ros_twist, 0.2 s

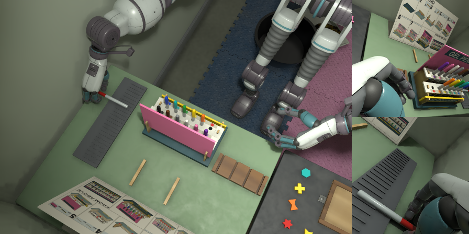R 642 -503 22, 1 -7 -100, 99 11 1, 22, tips 21 37 153, 30 79 155, 6 79 155. L 441 86 163, -12 -88 -47, -95 -3 31, 40, tips 21 -28 153, 30 -88 155, 6 -88 154. Camera 927 46 1147, -30 -22 -93, -57 82 -1

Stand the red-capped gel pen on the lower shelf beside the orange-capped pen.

right_twist: {linear: {x: -0.002, y: 0.004, z: 0.010}, angular: {x: -0.04, y: -0.01, z: -0.04}}
right_gripper: {position: 0.014}
right_thumb: {thumb_x: 0.000, thumb_y: 0.023, thumb_z: -0.001}
right_index: {index_x: 0.000, index_y: -0.025, index_z: 0.000}
right_middle: {middle_x: 0.000, middle_y: -0.023, middle_z: 0.000}
left_twist: {linear: {x: 0.000, y: 0.000, z: 0.000}, angular: {x: 0.00, y: 0.00, z: 0.00}}
left_gripper: {position: 0.040}
left_thumb: {thumb_x: 0.000, thumb_y: 0.000, thumb_z: 0.000}
left_index: {index_x: 0.000, index_y: 0.000, index_z: 0.000}
left_middle: {middle_x: 0.000, middle_y: 0.000, middle_z: 0.000}
